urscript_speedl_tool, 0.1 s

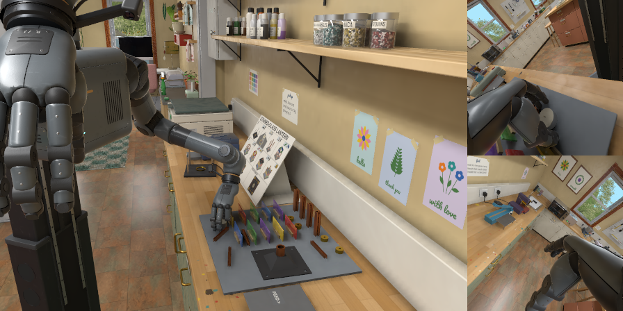R -162 130 333, -1 100 0, 19 1 -98, 96, tips 17 -13 122, 29 106 123, 6 107 125, -18 107 121. L -46 636 1148, -1 100 0, 28 1 96, 58, tips 17 -9 123, 27 -83 125, 6 -84 124, -13 -40 67. Base. Camera 660, 0 32 95, 100 0 0

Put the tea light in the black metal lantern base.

speedl(in_tool([0.000, 0.000, 0.000, 0.00, 0.00, 0.00]), a=5) # right
rq_move(0) # right
set_thumb([0.000, 0.000, 0.000]) # right
set_index([0.000, 0.000, 0.000]) # right
set_middle([0.000, 0.000, 0.000]) # right
set_ring([0.000, 0.000, 0.000]) # right
speedl(in_tool([0.001, 0.013, -0.022, 0.00, 0.00, 0.00]), a=5) # left
rq_move(129) # left
set_thumb([0.000, 0.000, 0.000]) # left
set_index([-0.001, 0.012, 0.000]) # left
set_middle([0.000, 0.000, 0.000]) # left
set_ring([0.000, 0.000, 0.000]) # left
set_base([0.000, 0.000, 0.00])
